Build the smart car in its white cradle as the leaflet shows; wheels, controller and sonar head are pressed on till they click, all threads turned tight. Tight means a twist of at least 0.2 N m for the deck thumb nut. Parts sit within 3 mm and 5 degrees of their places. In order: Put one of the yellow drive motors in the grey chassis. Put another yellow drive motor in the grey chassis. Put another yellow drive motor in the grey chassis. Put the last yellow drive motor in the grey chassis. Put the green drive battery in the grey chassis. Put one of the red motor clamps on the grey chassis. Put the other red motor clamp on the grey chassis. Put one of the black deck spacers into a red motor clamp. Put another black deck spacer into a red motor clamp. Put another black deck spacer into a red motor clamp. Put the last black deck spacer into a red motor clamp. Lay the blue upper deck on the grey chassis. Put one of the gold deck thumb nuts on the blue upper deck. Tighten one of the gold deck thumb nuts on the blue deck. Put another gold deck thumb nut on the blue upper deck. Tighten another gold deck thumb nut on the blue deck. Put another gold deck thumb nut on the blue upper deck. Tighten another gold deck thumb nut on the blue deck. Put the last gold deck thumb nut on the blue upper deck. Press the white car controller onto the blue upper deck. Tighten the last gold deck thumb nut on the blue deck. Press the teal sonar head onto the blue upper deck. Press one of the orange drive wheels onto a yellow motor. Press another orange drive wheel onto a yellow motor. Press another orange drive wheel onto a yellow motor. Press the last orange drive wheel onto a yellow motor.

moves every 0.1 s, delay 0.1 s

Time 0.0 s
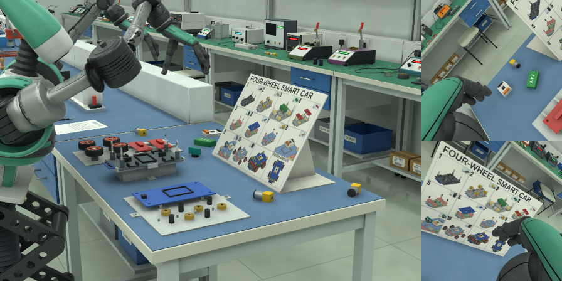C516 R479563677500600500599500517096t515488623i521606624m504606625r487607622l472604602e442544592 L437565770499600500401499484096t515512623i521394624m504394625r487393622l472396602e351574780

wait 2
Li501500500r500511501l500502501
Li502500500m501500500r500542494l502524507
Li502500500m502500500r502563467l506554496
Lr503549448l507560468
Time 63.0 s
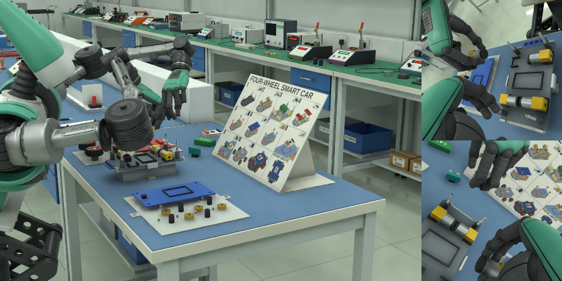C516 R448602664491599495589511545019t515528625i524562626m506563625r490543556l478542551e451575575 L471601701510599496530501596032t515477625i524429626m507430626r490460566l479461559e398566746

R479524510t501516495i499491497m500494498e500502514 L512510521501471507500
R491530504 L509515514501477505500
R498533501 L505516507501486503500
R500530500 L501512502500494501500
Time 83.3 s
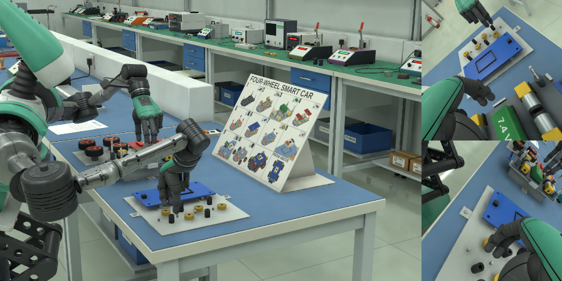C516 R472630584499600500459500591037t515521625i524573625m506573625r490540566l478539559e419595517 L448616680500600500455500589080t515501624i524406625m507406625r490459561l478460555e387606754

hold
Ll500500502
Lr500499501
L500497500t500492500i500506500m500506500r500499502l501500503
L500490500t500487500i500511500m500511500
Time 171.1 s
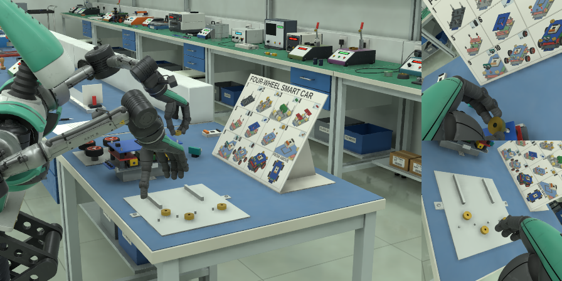C516 R467607556499600499534501594096t515479618i521614619m504615621r488616617l473611598e388585506 L473608681499600500428499431016t515469624i524438625m506438624r490457556l478459551e410564736

L500502500
L499504500
L498506499
L498506499500500499500
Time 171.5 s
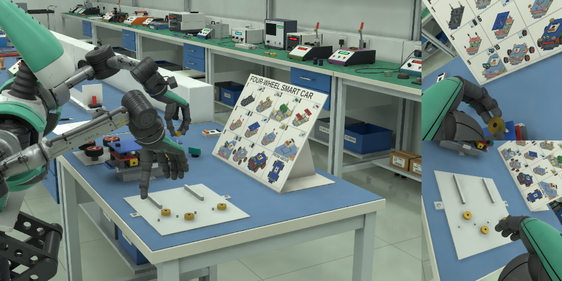C516 R467607556499600499534501594096t515479618i521614619m504615621r488616617l473611598e388585506 L473609681499600500428499431016t515469624i524438625m506438624r490457556l478459551e410564736

L499505499
L500504500
L500503500
L500503500
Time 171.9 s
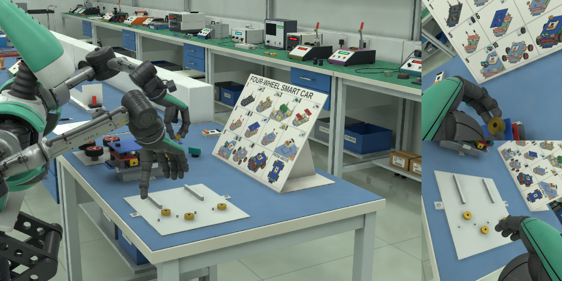C516 R467607556499600499534501594096t515479618i521614619m504615621r488616617l473611598e388585506 L473612681500600500428500431016t515469624i524438625m506438624r490457556l478459551e410565736

L499503500499500500500
L500503500
hold
hold
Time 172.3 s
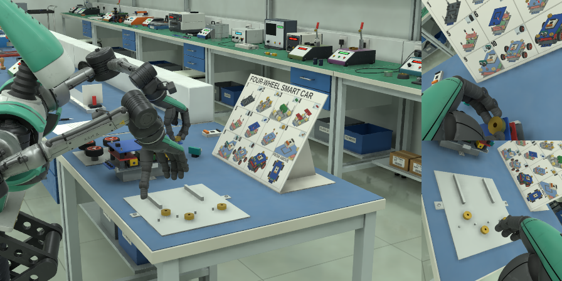C516 R467607556499600499534501594096t515479618i521614619m504615621r488616617l473611598e388585506 L473613681500600499428500431016t515469624i524438625m506438624r490457556l478459551e410566736

L500501500501524501500
L500501500501549501500e471514530
L500501502500563501500t501488497
L500501502500564500500t501487497i498507498m500504499e463520531
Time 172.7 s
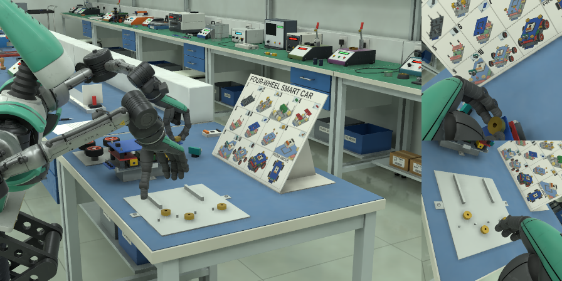C516 R467608556499600500534501594096t515479618i521614619m504615621r488616617l473611598e388586506 L473613680499600500410499456016t515469624i524438625m506438624r490457556l478459551e405568742

L500501501500562500500t501485496m500505498
L500500501499559499500i498509497
L500501501499557500500t500485496m500506498
L501501501499556500500
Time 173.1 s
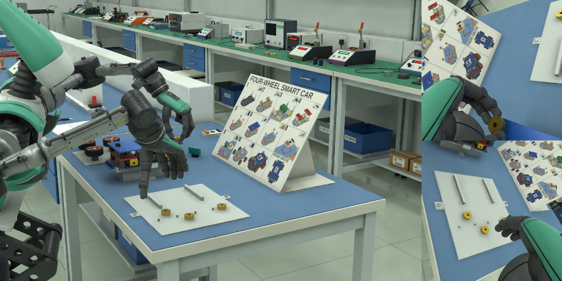C516 R467607556499600500534501594096t515479618i521614619m504615621r488616617l473611598e388585506 L473613681499600501408498538016t516469624i524437625m506438624r490457556l478459551e394576751

L501500501499557500500
L501501501499560500500
L501501501499564500500
L500501500499565500500
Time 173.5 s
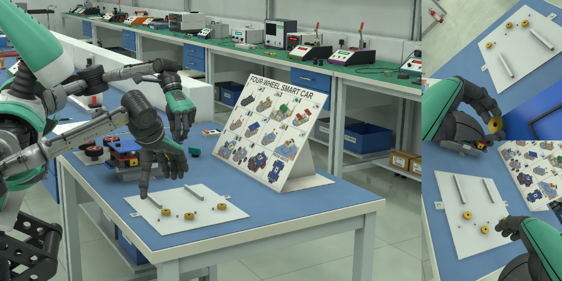C516 R467607556499600499534501594096t515479618i521614619m504615621r488616617l473611598e388585506 L473613681500600501461499592016t516468624i524437625m506438624r490457556l478459551e400582749

L500501500499565501500e545502462
L500501500500565501500
L500500500500554501500t499486495e534494460
L500500500500531500500
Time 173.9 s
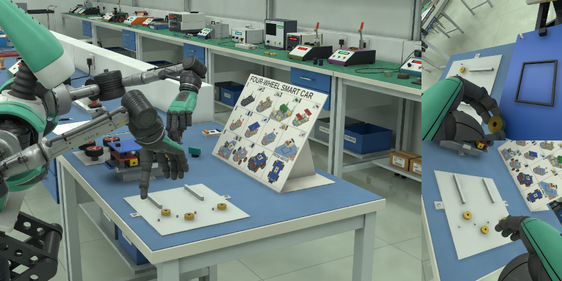C516 R467608556499600499534501594096t515479618i521614619m504615621r488616617l473611598e388586506 L473613681500600500547500588015t516468624i524437625m506438624r490457556l478459551e417584735

L499500500500511500500
hold
Lt499489497i499508498m500505498
Lt500490497i499506498m500504498
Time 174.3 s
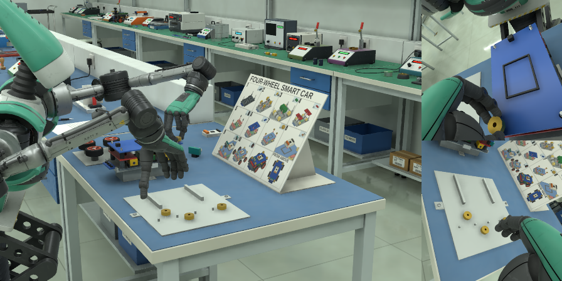C516 R467607556499600499534501594096t515479618i521614619m504615621r488616617l473611598e388585506 L473613681500600500569500572016t515469624i524437625m506438624r490457556l478459551e421583729

Lt500496499i499502499m500502499
L500501501500498500500t500501500i500499500m500499500
L500501501500478500500t500501500i500499500m500499500
L500501501501454500500t500502500i500499500m500498500e472502534
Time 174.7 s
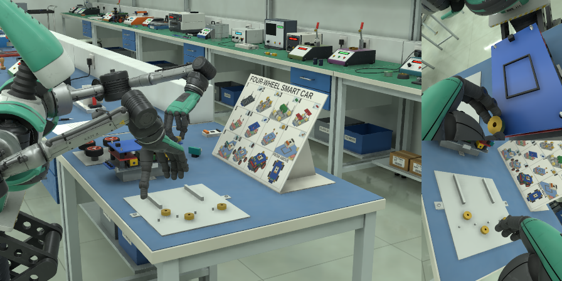C516 R467607556499600499534501594096t515479618i521614619m504615621r488616617l473611598e388585506 L473613681500600500567500574018t515470624i524436625m506437624r490457556l478459551e421583729

L500500502500439500500t500502500i500498500m500498500
L499499501500436500500t500503500i500497500m500496500
L499498500500435499500i500497500e454494535
L499499500500436499500i499498500
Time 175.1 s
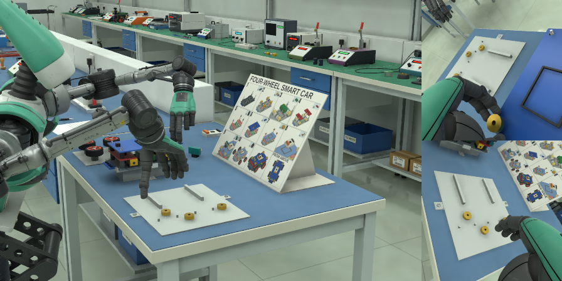C516 R467607556499600499534501594096t515479618i521614619m504615621r488616617l473611598e388586506 L473614681499600502492498600025t514473624i524433625m506433624r490457556l478459551e408584744

L499499499499438499500t500501500r500501501l500501501
L499499499499442499500t501502500m500500501r500500503l501502503
L500499499499444499500m500499501r500501504l501502505e487484504
L500499499500444499500i501500500r500501503l500500504
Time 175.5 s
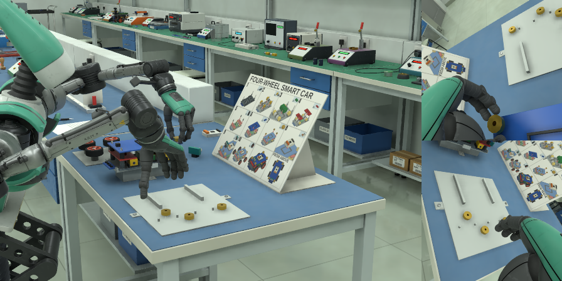C516 R467607556499600499534501594096t515479618i521614619m504615621r488616617l473611598e388586506 L473614681499600501421499561028t515475624i523431625m506432625r490457558l478460553e395580752

L499499499500443499500m501499500r500503504l500500502
L499499499501440500500r500502504l500500502
L500500500501437500500r500502503e533477472
L501499499501435500500r500500502l501500502
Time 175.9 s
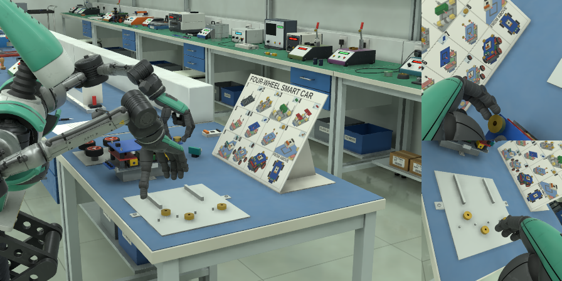C516 R467607556499600499534501594096t515479618i521614619m504615621r488616617l473611598e388585506 L473613681499600500401499486029t515475624i524431625m507431625r490460563l478461557e398573749

L501499499501444500500r500500502l501500502
L500499499501467500500
Lr500499501
hold
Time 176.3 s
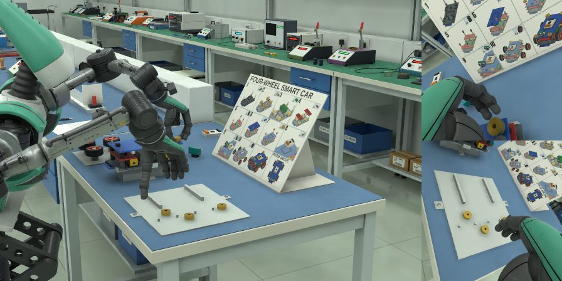C516 R467608556499600499534501594096t515479618i521614619m504615621r488616617l473611598e388585506 L473613680500600500428500431029t515475624i524431625m507431625r490460565l479461559e411567736

hold
L499500499i500502500m500501500
L499500499500501501500t500496500i500505500m500505500
hold
